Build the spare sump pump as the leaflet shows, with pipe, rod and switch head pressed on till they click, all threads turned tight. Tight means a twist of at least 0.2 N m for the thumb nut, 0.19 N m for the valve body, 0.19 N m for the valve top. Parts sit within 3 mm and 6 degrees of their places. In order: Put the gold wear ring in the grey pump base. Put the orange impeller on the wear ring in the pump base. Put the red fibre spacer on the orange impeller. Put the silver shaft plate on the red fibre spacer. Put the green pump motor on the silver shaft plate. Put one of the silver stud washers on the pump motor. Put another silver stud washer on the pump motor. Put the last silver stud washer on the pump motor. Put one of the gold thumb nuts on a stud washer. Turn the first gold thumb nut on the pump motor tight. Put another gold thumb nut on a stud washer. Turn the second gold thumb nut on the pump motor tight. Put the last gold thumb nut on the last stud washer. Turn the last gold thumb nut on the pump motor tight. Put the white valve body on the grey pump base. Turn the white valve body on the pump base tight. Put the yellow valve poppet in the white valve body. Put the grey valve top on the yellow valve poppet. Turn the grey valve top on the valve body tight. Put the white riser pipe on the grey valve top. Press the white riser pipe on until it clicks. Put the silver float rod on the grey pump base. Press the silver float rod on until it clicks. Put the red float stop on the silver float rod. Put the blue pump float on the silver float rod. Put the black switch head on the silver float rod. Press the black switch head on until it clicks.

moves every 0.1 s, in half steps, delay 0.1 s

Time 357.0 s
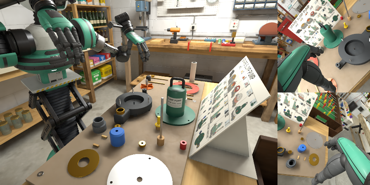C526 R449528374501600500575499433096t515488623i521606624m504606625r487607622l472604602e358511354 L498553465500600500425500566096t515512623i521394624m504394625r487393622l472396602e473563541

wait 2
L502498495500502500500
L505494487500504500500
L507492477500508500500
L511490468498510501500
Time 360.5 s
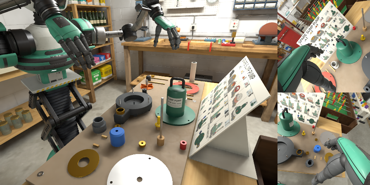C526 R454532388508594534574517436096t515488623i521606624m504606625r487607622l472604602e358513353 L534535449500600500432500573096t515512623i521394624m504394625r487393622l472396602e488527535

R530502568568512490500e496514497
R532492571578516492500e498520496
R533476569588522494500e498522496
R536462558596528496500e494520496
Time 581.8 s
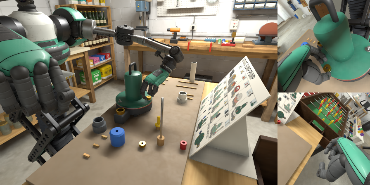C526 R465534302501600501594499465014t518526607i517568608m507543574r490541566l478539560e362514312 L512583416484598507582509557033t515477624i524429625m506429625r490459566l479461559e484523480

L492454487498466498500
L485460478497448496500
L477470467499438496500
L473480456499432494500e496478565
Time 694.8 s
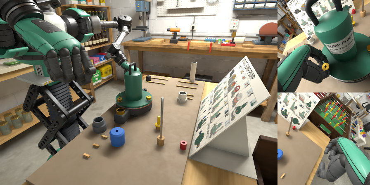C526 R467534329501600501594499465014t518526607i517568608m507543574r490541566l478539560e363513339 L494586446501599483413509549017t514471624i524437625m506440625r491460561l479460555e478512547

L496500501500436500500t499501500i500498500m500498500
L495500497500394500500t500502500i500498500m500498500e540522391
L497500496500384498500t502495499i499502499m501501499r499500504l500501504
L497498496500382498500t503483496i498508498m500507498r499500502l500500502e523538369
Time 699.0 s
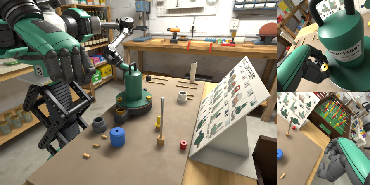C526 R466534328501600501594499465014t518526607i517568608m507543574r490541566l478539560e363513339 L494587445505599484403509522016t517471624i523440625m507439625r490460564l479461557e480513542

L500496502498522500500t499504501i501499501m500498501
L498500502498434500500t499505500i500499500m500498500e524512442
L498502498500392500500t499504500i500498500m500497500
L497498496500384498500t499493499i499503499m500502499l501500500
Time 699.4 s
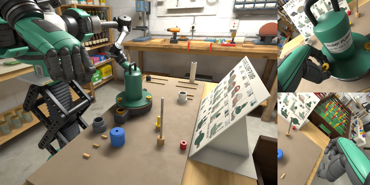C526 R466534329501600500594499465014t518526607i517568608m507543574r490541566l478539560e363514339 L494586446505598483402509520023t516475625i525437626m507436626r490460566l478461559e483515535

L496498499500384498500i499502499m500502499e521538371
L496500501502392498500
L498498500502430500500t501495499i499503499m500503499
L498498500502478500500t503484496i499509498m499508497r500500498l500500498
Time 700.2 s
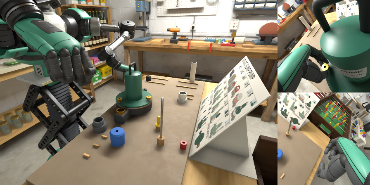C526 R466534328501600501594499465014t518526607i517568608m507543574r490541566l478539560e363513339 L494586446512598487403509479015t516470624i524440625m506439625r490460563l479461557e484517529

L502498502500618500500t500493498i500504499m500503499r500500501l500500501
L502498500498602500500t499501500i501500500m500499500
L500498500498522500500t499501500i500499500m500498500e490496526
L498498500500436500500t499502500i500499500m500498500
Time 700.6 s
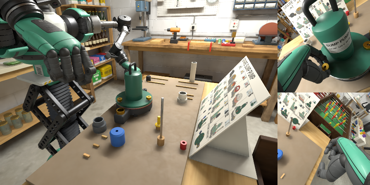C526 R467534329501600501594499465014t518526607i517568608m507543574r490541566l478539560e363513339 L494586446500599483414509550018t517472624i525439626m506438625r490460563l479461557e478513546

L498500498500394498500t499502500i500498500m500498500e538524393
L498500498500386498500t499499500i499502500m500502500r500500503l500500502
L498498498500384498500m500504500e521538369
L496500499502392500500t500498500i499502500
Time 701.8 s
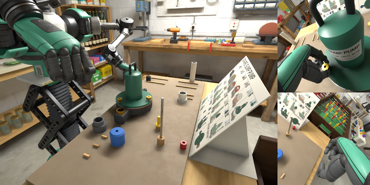C526 R466533329501600501594499465014t518526607i517568608m507543574r490541566l478539560e363513339 L494586446505599484403508522015t515470624i525441625m506439625r491460563l479461556e480514542

L500498500498522498500t500502500i499498500m500498500
L498498500498434498500t499502500i499498500m500498500
L498500498500394500500t500503500i499498500m500498500e539524395
L498500498500386500500t500497500i500503499m501500500r499500502l500500502
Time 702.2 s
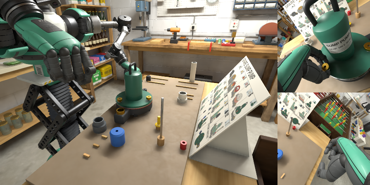C526 R466533328501600500593499465014t518526607i517568608m507543574r490541566l478539560e363513339 L494586446506598483402509519021t515473624i524437626m506436625r491460564l479461557e483515535

L498498498500384498500t501487497i499508498m500506498r499499500l500500501e521538369
L498498498502390498500t502476493i498513496m500511496r500499498l500500499
L498498498502428500500t503471489i497515495m499513494r500500497l501499497
L498498500502478500500r500500497
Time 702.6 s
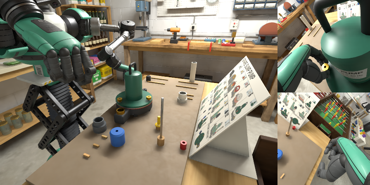C526 R467534328501600501594499465014t518526607i517568608m507543574r490541566l478539560e363513339 L493586446516598492418509444016t514470624i524439625m506438625r490459564l478461558e486523514

L501498504500542500500t504476491i498513495m500511495r500500497l501499498e501476536
L503498504500592500500t503481494i498511496m500508497r500500497l500500498
L505498503500612500500t503480493l500500498e488456619
L504498501500616500500t503476491i498512495m500509496r500499497l500500498
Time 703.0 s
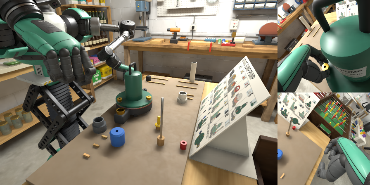C526 R466534328501600501594499465014t518526607i517568608m507543574r490541566l478539560e363513339 L494586446512598487403509479015t515470624i524440625m506439625r490460560l479460554e484517529

L502500502500618500500t502473490i498514495m500510496l500499498e460470625
L502498500498610500500t502472489m500511495r500499497l500499498
L502496500498570500500r500499498l500499498
L502496500498526498500i497515494
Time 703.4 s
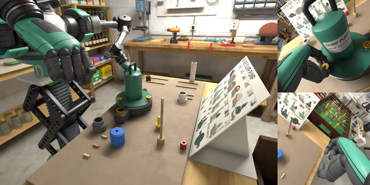C526 R466534329501600501594499465014t518526607i517568608m507543574r490541566l478539560e363514339 L494586446499599483417508556015t516469624i524439625m506439625r490459557l478459552e477512549

Lt502476491i497513495m500510496r500499499
Lt501481493i498511496m500507497r499499499
Lt501484495i498508497m500506498
Lt500494499i500503499m500502499r500500501
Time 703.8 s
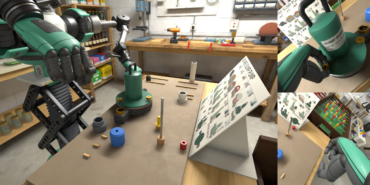C526 R466534328501600501594499465014t518526607i517568608m507543574r490541566l478539560e363514339 L494586446499599483420509560016t516470624i524439625m506439625r490457556l478458551e477512549

Lt501500500i500499500m500499500r501501501
Lt500501500i500499500
Lt500501500i500498500m500498500
Lt500501500i500498500m500498500
Lt500503500i500496500m500496500
Lt500503499m500497500
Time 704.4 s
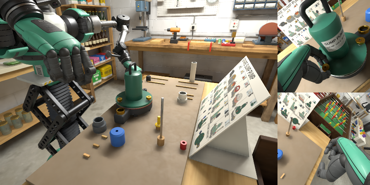C526 R466534328501600501594499465014t518526607i517568608m507543574r490541566l478539560e363513339 L494586446499598483420510560022t516473625i525436626m506435625r491458557l478458551e476512549

Lt500502499m500499500l500500501
Lt500499500i500498500m500499500r499500503l500501501
L498500500500492502500i499499500r499501503l501502505
L498502500500454502500r500501507l500501503e517508465
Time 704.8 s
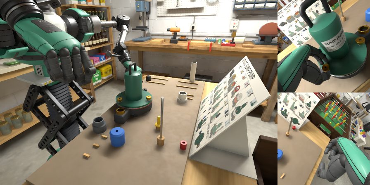C526 R466534328501600501594499465014t518526607i517568608m507543574r490541566l478539560e363514339 L494586446499598483419509558026t516474624i524433626m506433625r490459559l478459553e477512549

L498502500500410500500l501502504
L498500498500388498500t499500500l501502503e542526387
L497500496500384498500t499497500i500503500m500502500r500500503l501501504
L497498496502384498500t500495500i500505500m500504500e523538369
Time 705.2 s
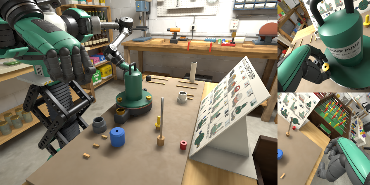C526 R466534328501600500594499465014t518526607i517568608m507543574r490541566l478539560e363513339 L494586446511598485401509487025t515474625i524433626m506433625r491460565l479462558e484518529

L495498497502392500500t500499500i500506500m500504500l500499502
L496498499502430500500i500506500m500504500
L500500500502480500500i500506500m500504501
L502500502500542500500t501493499i500503499m500502500e501476534
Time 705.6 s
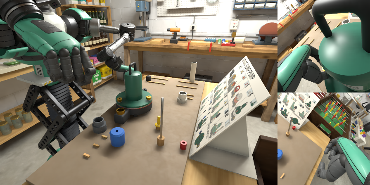C526 R467534328501600501594499465014t518526607i517568608m507543574r490541566l478539560e363514339 L494586446516598493420509441019t515473625i524439626m506438626r490460566l479461560e486524514

L503500504500590500500t502484495i499506497m500505497r500500498l500500498
L501498504500612500500t502474492i498509496m500508495r500500497e487454617
L503498504500616500500t501478493r500500498
L502498502500618500500t499494499i499503500m500502500r500500501l500500501e460468625
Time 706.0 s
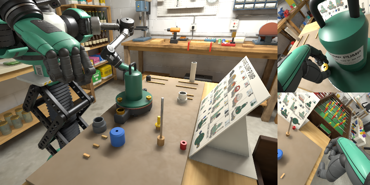C526 R466534328501600501594499465014t518526607i517568608m507543574r490541566l478539560e363514339 L494587445507599484401509512016t517470624i524440625m506439625r491460564l479461558e483515536

L504496501498602500500t499503500i500500501m500499501r500500502
L503498504498522500500t499504500i500499500m500498501r500500502
L500500502498434498500t499504500i500498499m500498500l500500501e523518448
L497500496500394498500t499503500i500498499m500497500
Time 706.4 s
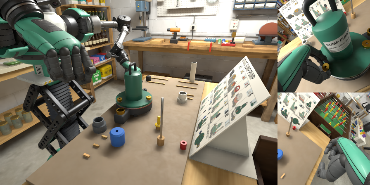C526 R466533329501600500594499465014t518526607i517568608m507543574r490541566l478539560e363513339 L494587446504598483405509529022t516474624i524438626m506437626r491460566l479461559e480514542

L497498496500386498500t499495500i500502500m500504500e535528371
L496498499500384500500t499493500i499500500m500505500
L496498499502392500500m500506500
L498498498502430500500t501497499i500502499m500501499e499528427
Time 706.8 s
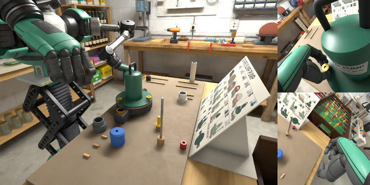C526 R466534328501600501594499465014t518526607i517568608m507543574r490541566l478539560e363514339 L494586446515598491414508449019t514473625i523438625m506438626r491460566l479461560e486522517

L498500500502480500500t502487496i500507498m500507496r500500499l500500499
L500500502500540500500t503477493i499512497m499512494r500500497l501500497
L502500502500590500500t503478493e499462587
L503498504500612500500t502479493m499512495r500500497
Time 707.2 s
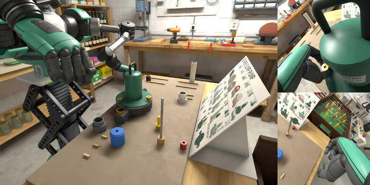C526 R466534328501600501594499465014t518526607i517568608m507543574r490541566l478539560e363513339 L494587446513598488405509469015t516471624i524441625m506439625r491460564l479461557e485519522

L502498502500616500500t501483495i498507498m500509496l500500499e473462629
L502500502500618500500t499494499i499502499m500503499r500500501l500500501
L502498500500602500500t499500500i500499500m500499500
L500498500498522500500t499501500m500498500l500500501e491492520
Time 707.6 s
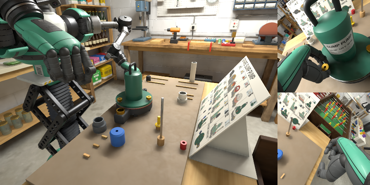C526 R466533329501600501594499465014t518526607i517568608m507543574r490541566l478539560e363513339 L494586446501599484413509549017t516471625i524439625m506438626r491460564l479461557e478513546

L500500500498436500500t499502500i500499500m500498500
L498500498500394500500t499502500i500498500m500498500
L498498498500384498500t500494499i499503499m500503499r499500502l500500502e533532374
L498498498500384498500t501483496i499508498m500508497r499500500l500499500
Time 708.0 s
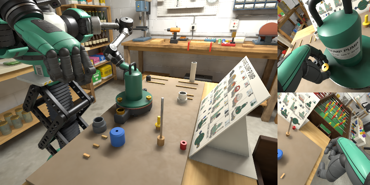C526 R466534328501600501594499465014t518526607i517568608m507543574r490541566l478539560e363513339 L494587446510598485401509487021t515473625i524438625m506437626r490460564l479461558e484518529

L498498498502392498500t502473491i498513496m500512495r500500498l500499498e507542384
L498500500502430500500t503470488i498513495m500513494
L498500500502480500500t503471489r500500497l501500498
L501500504500540500500t503475491i498511496m499512495r500500497l501499498
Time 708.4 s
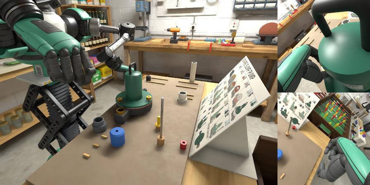C526 R467534328501600501594499465014t518526607i517568608m507543574r490541566l478539560e363513339 L494586445517598493420509441015t515469624i524441625m507438625r490460562l479460556e486523514

L503500504500590502500t502480494i498509497m499510496l501499498e499460589
L505500503500612502500t503477492i498510496m499511495r500500497l500500498
L505500503500618500500t502481494i498508497m499509496l500500499e473460627
L502500502500618500500t500493498i500503499m500503499r500500501
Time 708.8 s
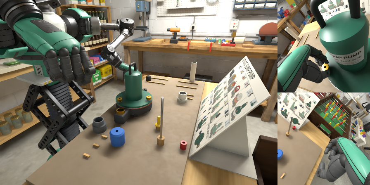C526 R466533328501600501594499465014t518526607i517568608m507543574r490541566l478539560e363513339 L494586446507599484401509512015t517470624i524440625m506439625r490460559l479460554e483515536

L502498500500602500500t499500500i500499500m500499500l500500501
L500500502498522498500t499501500i500499500m501498500e489496524
L498500500498436498500t499501500i500499500m500498500
L498500498500394500500t498502500i500498500m500497500e539524395
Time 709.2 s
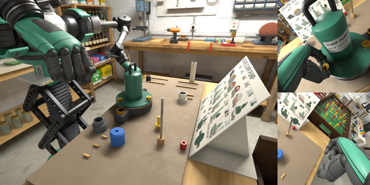C526 R466533329501600500594499465014t518526607i517568608m507543574r490541566l478539560e363514339 L494587446504598483405509529020t516472625i524438625m507436625r490460561l478460555e480514542

L498500498500386500500t499494499i499502500m500502500r500500505l500501505
L498498498500386498500t501483496i498507498m500507498r500500503l500501503e519542372
L497498496502392498500t503473491i498512496m499512495r500499500l501500500
L498498498502430500500t505470488i498513495m499512494r500500497e499528425
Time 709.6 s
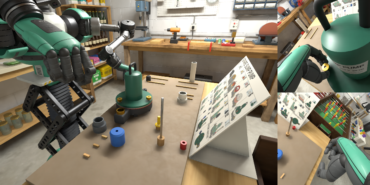C526 R466533328501600500594499465014t518526607i517568608m507543574r490541566l478539560e363513339 L493587446516598491414509449017t513471624i524439625m506438625r490460564l479460557e486523517

L500498500502480500500t505470488i498513495
L504498501500540500500t505475491i498512496m500510496r500500497l500500498
L507498503500590500500t505474491i498513496m500511496l500500498e499460589
L506498501500612500500t506472489i497514495m500511495r499500497l500500498
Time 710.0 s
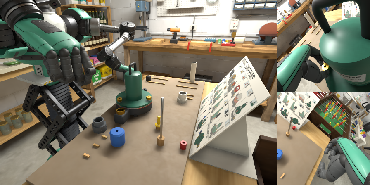C526 R466534328501600501594499465014t518526607i517568608m507543574r490541566l478539560e363513339 L493587446513598488405509469015t513470624i524439625m506439624r491460560l479460554e485520522

L506498499500618500500r499499497l500499498e473462629
L504498497500620500500l500499498
L504498497498612500500m499510496l500499498e457474604
L502496498496570501500
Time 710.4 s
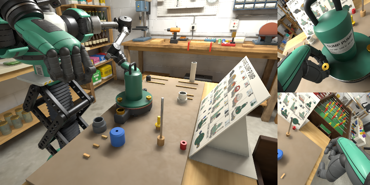C526 R467533329501600501594499465014t518526607i517568608m507543574r490541566l478539560e363513339 L494587446500599484414508551015t515470624i523439625m506440624r490459557l478459552e478513547

L500496498496526499500t503471489m499509496r500499499
hold
hold
Lt502478493i499511496m500507497r500499499
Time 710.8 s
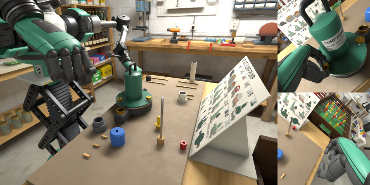C526 R467534328501600501594499465014t518526607i517568608m507543574r490541566l478539560e363513339 L494587446498598483421509560015t515470624i523438625m506440624r490458556l478459551e476512550

Lt501492498i500504499m500502499r500499500
Lt500501500i500499500m500499500r500501500
Lt500501500m500499500
Lt500501500i499498500m500498500r500501500
